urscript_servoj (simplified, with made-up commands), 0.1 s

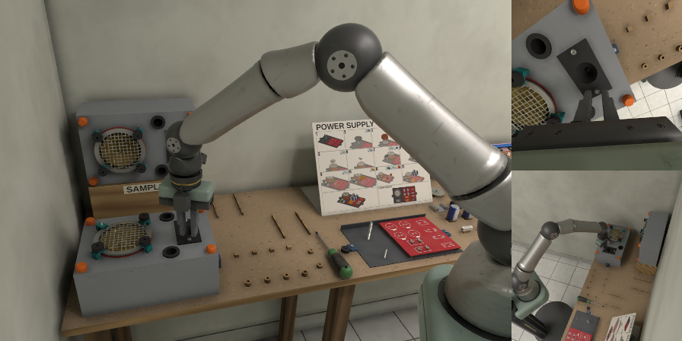R joints 1 46 -5 82 5 52 73, 645 -43 153, 0 0 -100, -99 -17 0, 16. Torso joints 565. Base. Camera 295 597 670, 26 -85 -45, -95 -31 4
servoj([0.0149, 0.8113, -0.0873, 1.4320, 0.0828, 0.9019, 1.2709])
rq_move(217)
set_torso([0.565])
set_base([0.000, 0.000, 0.0000])

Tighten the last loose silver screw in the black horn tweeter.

servoj([0.0175, 0.8237, -0.0832, 1.4362, 0.0816, 0.8843, 1.2580])
